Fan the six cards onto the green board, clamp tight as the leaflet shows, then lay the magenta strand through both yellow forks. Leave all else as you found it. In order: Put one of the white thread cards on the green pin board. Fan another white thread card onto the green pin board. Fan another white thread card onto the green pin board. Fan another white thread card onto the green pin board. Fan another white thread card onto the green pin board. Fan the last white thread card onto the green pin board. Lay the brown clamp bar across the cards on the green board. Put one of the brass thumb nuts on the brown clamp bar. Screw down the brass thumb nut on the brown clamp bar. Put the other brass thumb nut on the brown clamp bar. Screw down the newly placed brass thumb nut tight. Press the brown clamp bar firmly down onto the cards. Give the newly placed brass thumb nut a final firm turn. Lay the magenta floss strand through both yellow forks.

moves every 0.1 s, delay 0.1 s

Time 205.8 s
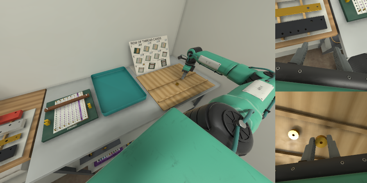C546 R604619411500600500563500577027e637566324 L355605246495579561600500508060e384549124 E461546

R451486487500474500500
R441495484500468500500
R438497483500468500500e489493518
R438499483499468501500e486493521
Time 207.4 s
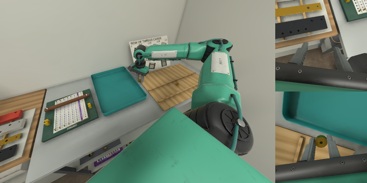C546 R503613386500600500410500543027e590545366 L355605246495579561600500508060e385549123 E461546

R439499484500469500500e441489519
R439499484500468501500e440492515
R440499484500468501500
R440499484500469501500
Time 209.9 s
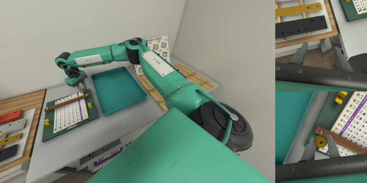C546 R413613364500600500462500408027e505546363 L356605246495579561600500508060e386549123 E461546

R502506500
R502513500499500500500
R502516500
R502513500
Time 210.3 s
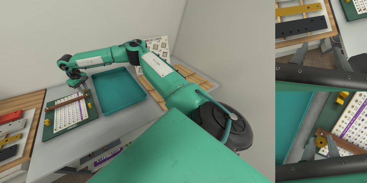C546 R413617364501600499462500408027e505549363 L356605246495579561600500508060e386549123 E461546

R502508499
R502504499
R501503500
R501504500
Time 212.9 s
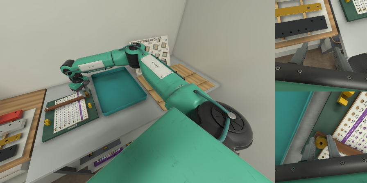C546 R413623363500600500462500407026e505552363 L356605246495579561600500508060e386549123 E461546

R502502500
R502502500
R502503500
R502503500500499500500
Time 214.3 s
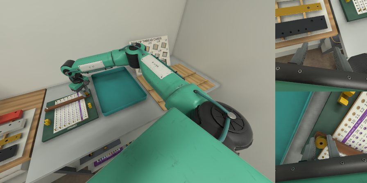C546 R413623363500600500462500407026e505552364 L356605246495579561600500508060e386549123 E461546

R501499500500546500500
R501499500500556500500
R501500500500556500500
R501500500500556501500e499497499
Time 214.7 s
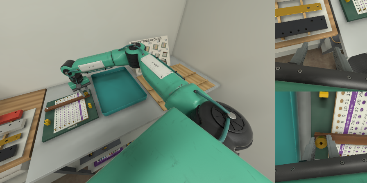C546 R413623363500600500414500448025e505551363 L356605246495579561600500508060e386549123 E461546

R501500500500557501500
R501500500500557500500
R502500500500557501500
R502500500500557501500e498495499
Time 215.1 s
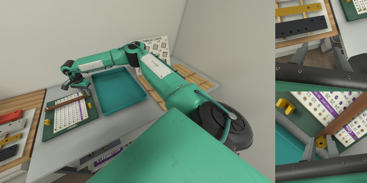C546 R413623363500600500404500529025e504549363 L356605246495579561600500508060e386549123 E461546

R502500500500557500500
R502500500500556500500
R502500500500557500500
R502500500500557500500e496494497
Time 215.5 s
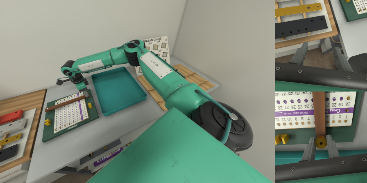C546 R413624363499600501457499590025e504547363 L356606246495579561600500508060e386549123 E461546

R502500500500557500500
R502500500500556500500
R502501500500557500500
R502501500500557500500
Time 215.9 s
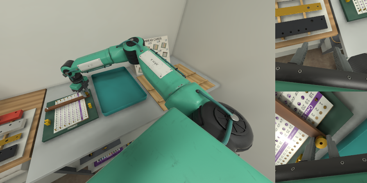C546 R413623364500600501538500592025e503544362 L356605246495579561600500508060e386549123 E461546

R502501500500557500500
R502501500500557500500e495493496
R502501500500556500500
R502501500500556500500
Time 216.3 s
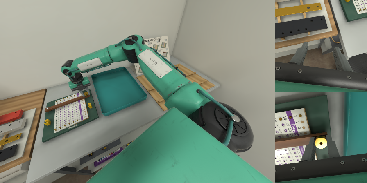C546 R413623364500600500594500533025e502541361 L356605246495579561600500508060e386549123 E461546

R502501500500557500500
R502501500500557500500
R502501500500557500500
R502501500500557499500e493493494
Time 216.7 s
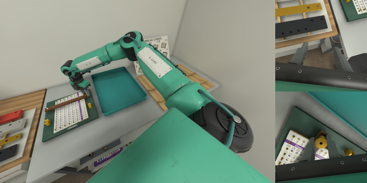C546 R413623364500600500588500452025e501538360 L356605246495579561600500508060e386549123 E461546

R502502500500549499512
R502502500500510500500
R502501500500468500500
R502498500500447500500
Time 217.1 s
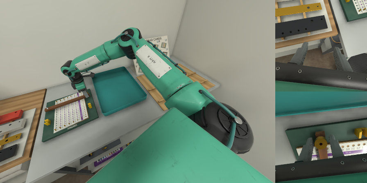C546 R413624364500600500564500423037e501537359 L356605246496579561600500508060e386549123 E461546

R501498499500443500500
R501499499500443500500
R501500499500444500500e500507501
R501500500500443500500
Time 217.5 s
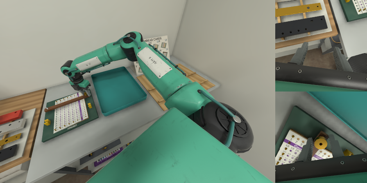C546 R413624363500600501600500495037e502541360 L356605246495579561600500508060e386549123 E461546

R501499500500443500500
R502499500500443500500
R502499500500443500500
R501499499500443500500
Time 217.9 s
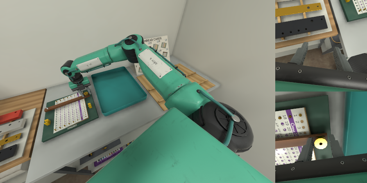C546 R413624364500600501571499571037e503544362 L356605246495579561600500508060e386549123 E461546

R501500499500444500500
R501499500500444500500e500507501
R501499500500443500500
R501499500499443500500
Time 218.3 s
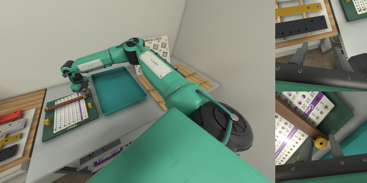C546 R413624363500600501495499600037e504547362 L356605246495579561600500508060e386549123 E461546

R502500500499443500500e499505500
R501499500500444500500
R501498499500444500500
R501498499500443500500
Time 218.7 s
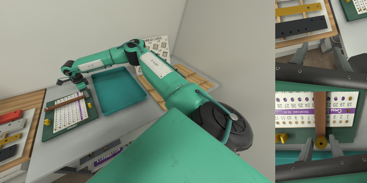C546 R413623363500600501422499563037e504548363 L356605246495579561600500508060e386549123 E461546

R501500500500443500500
R501500500500443500500
R502499500500443500500
R502499499499443500500e500504500
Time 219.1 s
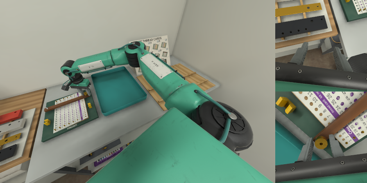C546 R413623364500600501401500484037e505551363 L356605246495579561600500508060e386549123 E461546

R501499500500444500500
R501499500500444500500
R501500499500451500478
R501499500500490500500
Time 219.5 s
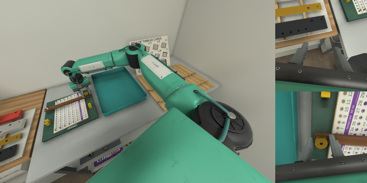C546 R413624363500600500444500417037e505553364 L356605246495579561600500508060e386549123 E461546

R501499500500532500500
R501499500500552500500e497495498
R501499500500556500500
R501499500500557500500
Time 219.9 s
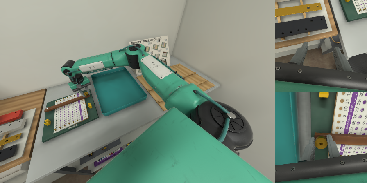C546 R413624363500600500415500448027e505551363 L356605246495579561600500508060e386549123 E461546

R501499500500557500500
R502499500500557500500
R502499500500557500500
R502499500500557500500e496495498
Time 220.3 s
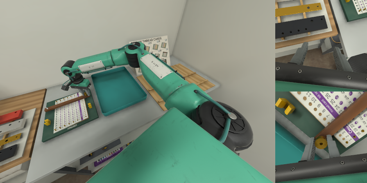C546 R413624363500600500404500528027e505550363 L356605246495579561600500508060e386549123 E461546

R502500500500557500500
R502500500501557500500
R502500500501557500500
R502500500500557500500e497493497
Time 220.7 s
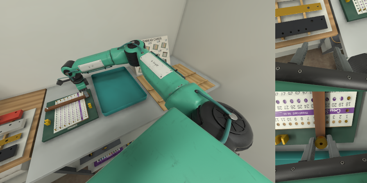C546 R413624363500600501457499590027e504548363 L356605246495579561600500508060e386549123 E461546

R502500500500557500500
R501500500501557501500
R501499500500481500500
hold
